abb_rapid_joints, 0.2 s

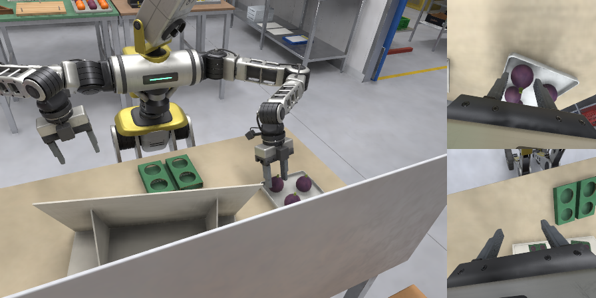R joints 134 72 -113 116 -62 95 -137, 349 -283 149, -1 17 -98, -3 98 17, 78. L joints 93 51 -90 103 -105 83 -116, 515 244 44, 33 7 -94, -20 98 0, 53. Torso joints 324. Base. Camera 1113 -237 712, -71 35 -61, 39 92 7
T_ROB_R: MoveAbsJ [134.2,71.6,-113.0,115.8,-61.8,95.2,-137.1], vmax, fine, tool0;
T_ROB_R: g_MoveTo 78.5;
T_ROB_L: MoveAbsJ [93.4,51.3,-90.1,102.7,-105.1,83.1,-116.1], vmax, fine, tool0;
T_ROB_L: g_MoveTo 53.0;
Set_torso [324.1];
Set_base [0.0,0.0,0.0];

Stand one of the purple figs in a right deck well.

T_ROB_L: MoveAbsJ [93.0,51.4,-90.3,102.8,-105.5,82.7,-115.9], vmax, fine, tool0;
